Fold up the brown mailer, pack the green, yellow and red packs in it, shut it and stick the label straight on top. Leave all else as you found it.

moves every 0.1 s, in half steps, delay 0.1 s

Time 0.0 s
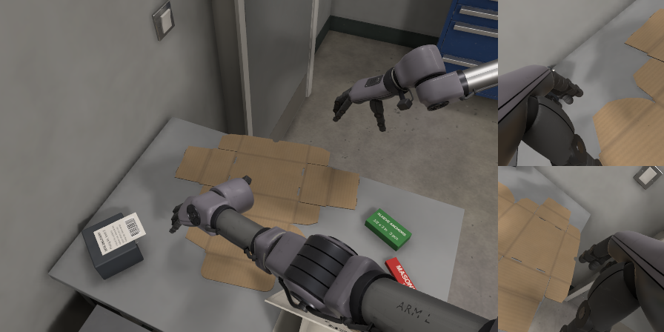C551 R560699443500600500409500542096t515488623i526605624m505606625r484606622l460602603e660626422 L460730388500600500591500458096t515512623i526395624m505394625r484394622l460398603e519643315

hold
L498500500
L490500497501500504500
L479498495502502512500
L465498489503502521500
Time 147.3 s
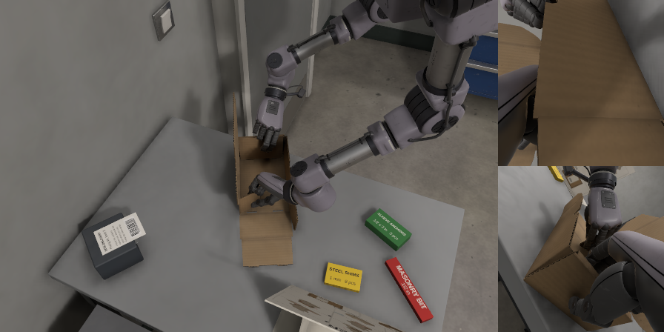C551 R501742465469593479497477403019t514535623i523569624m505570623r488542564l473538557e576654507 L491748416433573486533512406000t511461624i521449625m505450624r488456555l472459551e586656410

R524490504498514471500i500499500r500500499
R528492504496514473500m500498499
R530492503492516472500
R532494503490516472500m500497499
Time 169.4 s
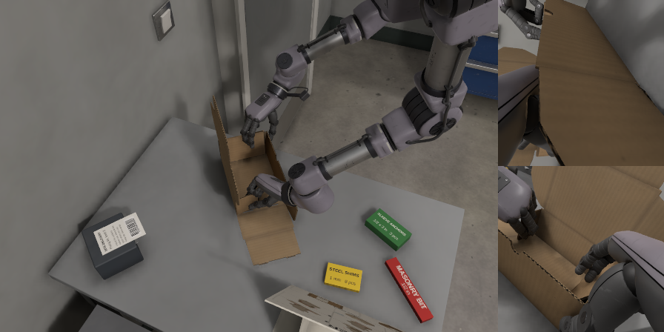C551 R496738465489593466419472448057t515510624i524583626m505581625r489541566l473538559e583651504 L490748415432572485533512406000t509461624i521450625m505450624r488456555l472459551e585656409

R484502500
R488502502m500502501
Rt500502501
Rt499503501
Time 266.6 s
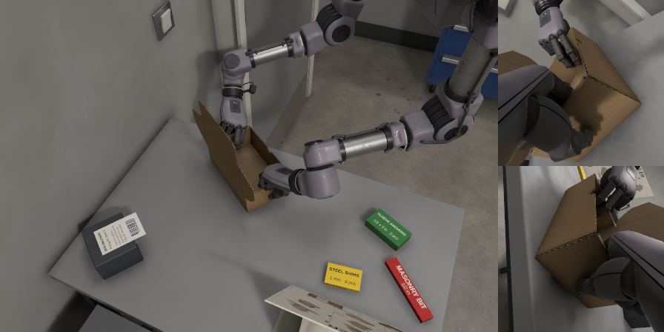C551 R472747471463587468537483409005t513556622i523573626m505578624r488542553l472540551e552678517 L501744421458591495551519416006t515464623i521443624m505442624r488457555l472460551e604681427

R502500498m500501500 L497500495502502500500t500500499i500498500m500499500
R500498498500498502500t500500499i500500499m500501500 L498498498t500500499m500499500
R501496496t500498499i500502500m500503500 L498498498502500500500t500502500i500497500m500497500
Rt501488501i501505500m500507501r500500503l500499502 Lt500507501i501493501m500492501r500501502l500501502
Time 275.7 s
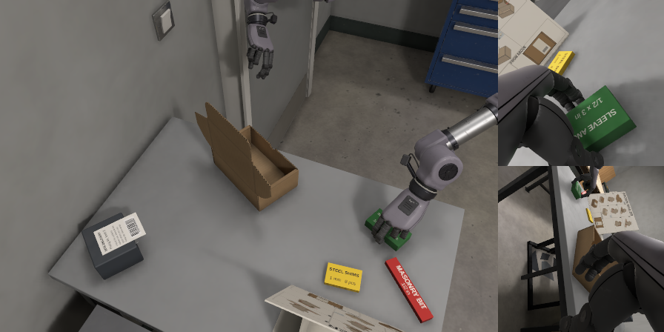C551 R494724529465587465545483412058t515511624i524583625m505583625r489540566l473538560e575680581 L578748393500600500578500562059t515491625i524417626m505417626r489460566l473462559e660664446

Lt500497500i500499500m500500499
Lt501497500i500502500m500503499
Lt501487498i499508499m500508498r500500497l500500498
Lt502477496i499513498m500513497
Lt502475495i499513498m500513497r500500497l500500497
Lt502474495i499514498m500515497r500500497
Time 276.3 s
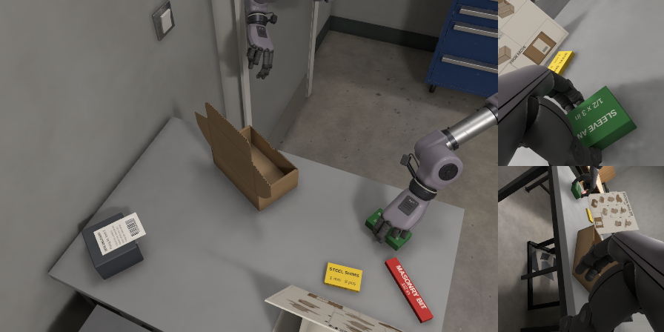C551 R494724529465587465545483412058t515511624i524583625m505583625r489540566l473538560e575680581 L578748393500600500578500562051t515487624i523420625m505421625r489460564l473462558e660664446

Li499514498r500500497l500500498
Ll500500498
Lt502474495r500500497l500500498
hold
Lr500499497l500499498
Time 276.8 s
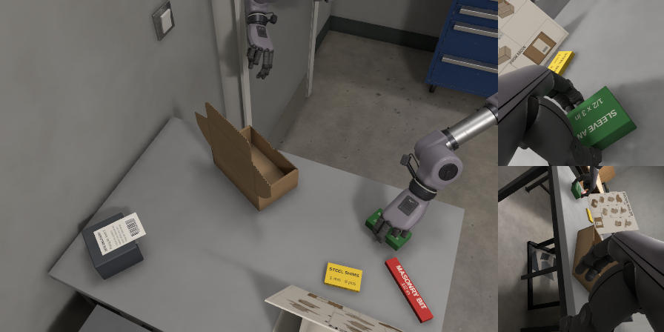C551 R494724529465587465545483412058t515511624i524583625m505583625r489540566l473538560e575680581 L578748393500600500578500562050t515487625i523421625m505421625r489460560l473462554e660664446

hold
hold
Lr500499499l500499498
L500498500
hold
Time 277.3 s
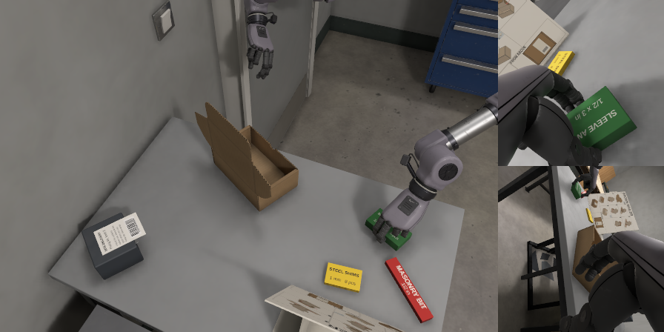C551 R494724529465587465545483412058t515511624i524583625m505583625r489540566l473538560e575680581 L578748393500600500578500562050t515487625i523421625m505421625r488458557l472461552e660664446

hold
hold
L481458505499506496500
L462420512499512492500
L438410525500518488500t501475495i499513498r500499499l500499500
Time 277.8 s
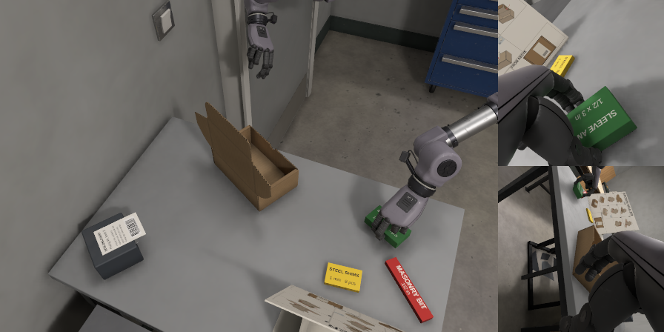C551 R494724529465587465545483412058t515511624i524583625m505583625r489540566l473538560e575680581 L576743394502600499580499560050t515487625i523421625m505422625r488458556l472460551e661663445

L425424539502526484500
L415436554504532486500
L410446557506536489500
L412458557507538491500
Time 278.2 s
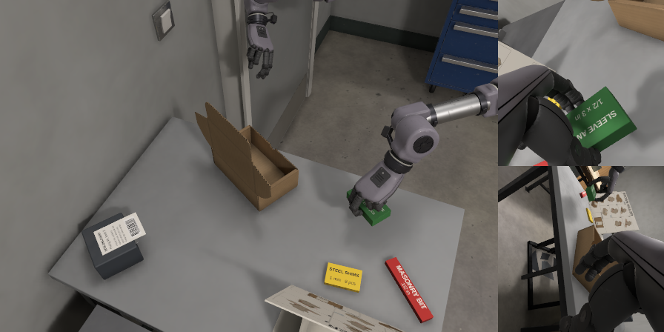C551 R494724529465587465545483412058t515511624i524583625m505583625r489540566l473538560e575680581 L561728403511599499589490544050t514487624i523421625m505422625r488457556l472460551e655664442

L410464557509540493500
L410470557509542497500t502476496i499512499m500513497
L413476555508542499500
L415482556506540501500t503476496
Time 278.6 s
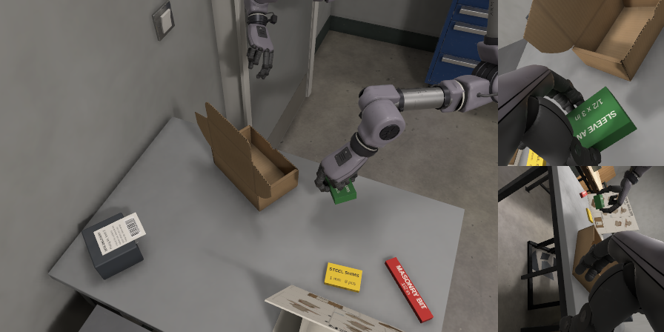C551 R494724529465587465545483412058t515511624i524583625m505583625r489540566l473538560e575680581 L543722415515599501598485516050t514487624i523421625m505422625r488457556l472460551e637673447

L415484556505540505500t503477496i499511498
L417486554505538507500
L417490552505538507500
L415494552505538509500t502478496m500512497
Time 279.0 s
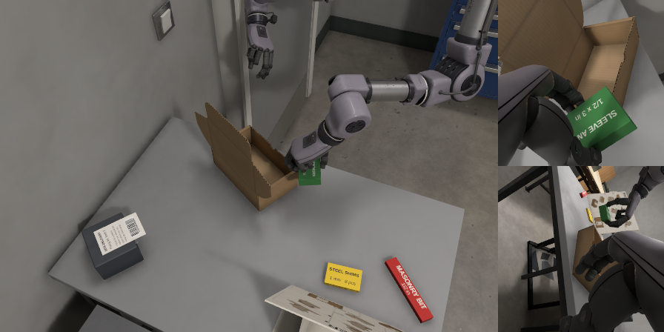C551 R494724529465587465545483412058t515511624i524583625m505583625r489540566l473538560e575680581 L525719426512599501598488487050t515487624i523421625m505422625r488457556l472460551e617677454

L411498555504538511500t502477496
L411504553502538512500
L407510553500536512500
L405520550500532512500t502476496
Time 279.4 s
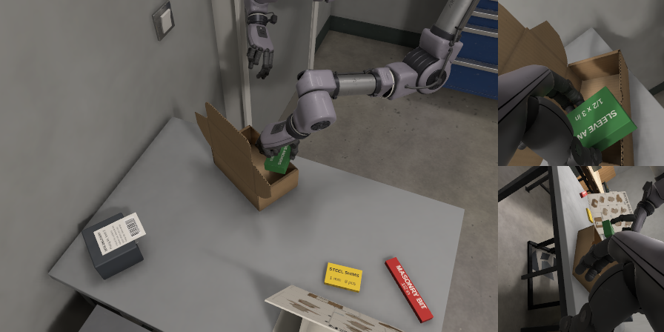C551 R494724529465587465545483412058t515511624i524583625m505583625r489540566l473538560e575680581 L506720437505600500591495460050t515487624i523421625m505422625r488457556l472460551e599675461

L413534541500524510500
L446560524499514506500
L478580509
L500594500500500500500
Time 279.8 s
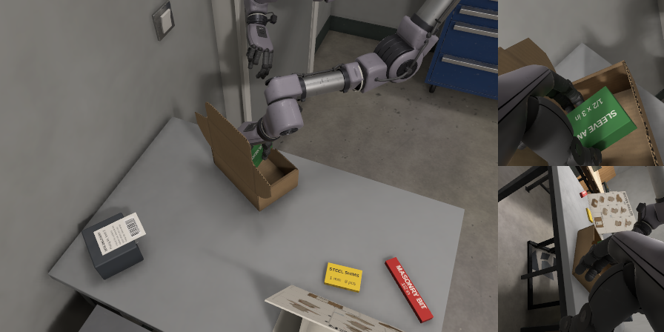C551 R494724529465587465545483412058t515511624i524583625m505583625r489540566l473538560e575680581 L491729445500600500584500446050t515487624i523421625m505422625r488457556l472460551e581669465

L503590496
L501566496
L503540496t501482497i500509499m500509498
L503520496t500494500i500503500m500503500
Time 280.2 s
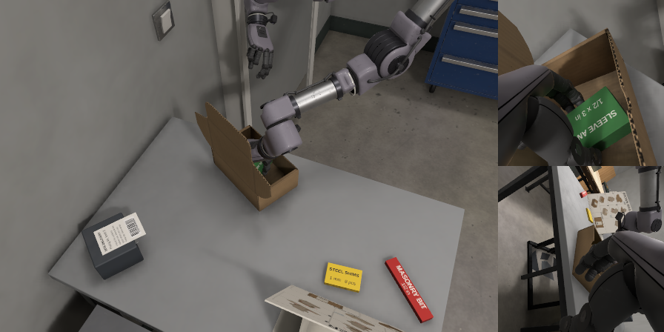C551 R494724529465587465545483412058t515511624i524583625m505583625r489540566l473538560e575680581 L491746445500600501584500446050t515487624i523421625m505422625r488457556l472460551e575664464

Lt500501500i500499500m500499500
hold
L500498500i500499500m500499500
Lt501500500i500499500m500499500
Lt500502500i500497500m500497500
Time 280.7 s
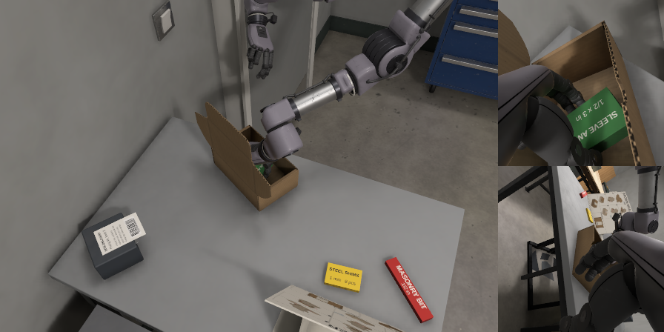C551 R494724529465587465545483412058t515511624i524583625m505583625r489540566l473538560e575680581 L492747445500600500584500446054t515489625i524420626m505420626r488457556l472460551e574663463

Lt500506500i501494500m500493500r500501503l500501502
Lr500501505l500501504
Lt500503500r500501505l500501504
Lt501500500r500501505l500501505
